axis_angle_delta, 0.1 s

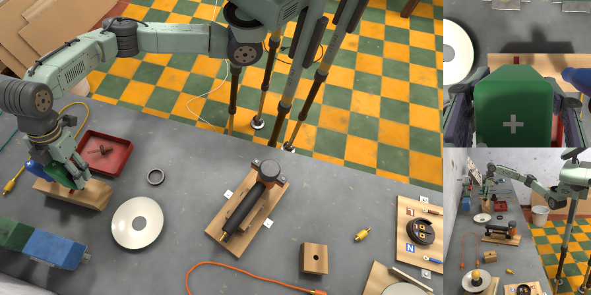R 849 3 152, 21 14 -97, 53 -85 -1, 65. Base. Camera 750 466 824, -32 -34 -89, -74 68 0

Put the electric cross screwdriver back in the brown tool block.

position: -0.9 -0.5 0.6
base: 0.0 0.0 0.0
